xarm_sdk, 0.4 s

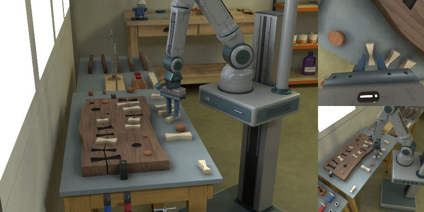R 343 -98 39, -1 0 -100, 23 -97 0, 30. Base. Camera 1357 1238 723, -54 -76 -36, -82 58 0
arm.set_servo_cartesian([343.1, -98.2, 38.7, -179.8, 0.4, 13.1])
arm.set_gripper_position(234)
base.move(0.0, 0.0, 0.0)

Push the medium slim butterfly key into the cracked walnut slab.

arm.set_servo_cartesian([342.7, -98.3, 27.4, -179.8, 0.4, 13.1])
base.move(0.2, 0.0, 0.0)
